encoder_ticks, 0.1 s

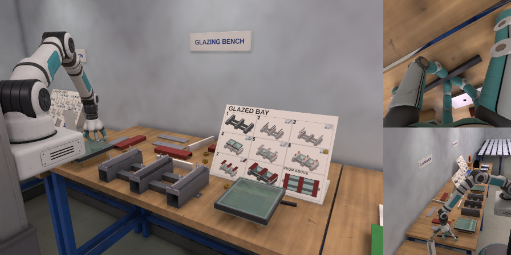R joints -37 59 78 0 43 119, 561 384 -2, 0 0 -100, 15 -99 0, 11, tips 0 -13 131, 111 -36 130, 8 11 131, -8 12 131, -110 -36 132. Torso joints 753. Base. Camera -314 -810 512, 80 52 -30, 54 -84 -2
1623,2718,2933,2049,2538,3397,11,0,-13,131,111,-36,130,8,11,131,-8,12,131,-110,-36,132,753,0,0,2048

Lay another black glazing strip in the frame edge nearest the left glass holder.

1624,2704,2941,2050,2544,3396,0,0,-9,128,111,-36,130,6,9,130,-6,9,130,-110,-36,132,753,0,0,2048
